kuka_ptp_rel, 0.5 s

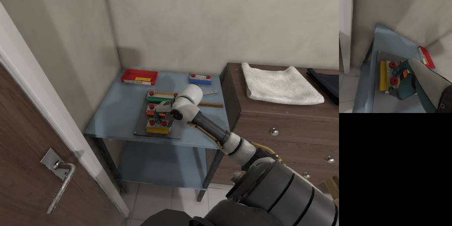R joints 3 44 119 44 -74 5, 447 -350 57, 0 -1 -100, 96 27 0, 35, tips 15 22 124, 23 71 125, 6 72 125, -10 41 65, -22 40 58. Torso joints 358. Base. Head -39 44. Camera 68 -58 611, 53 -45 -72, -63 -77 2

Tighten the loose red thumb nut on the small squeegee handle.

PTP_REL {A1 18.30, A2 -3.26, A3 -20.19, A4 29.56, A5 -24.17, A6 -58.08}
GRIP(12.5)
SET_thumb({thumb_x -0.1, thumb_y 11.9, thumb_z 0.0})
SET_index({index_x 0.0, index_y -11.1, index_z 0.0})
SET_middle({middle_x 0.0, middle_y -11.1, middle_z 0.0})
SET_ring({ring_x 0.0, ring_y -0.6, ring_z 1.1})
SET_little({little_x 0.5, little_y -1.4, little_z 1.8})
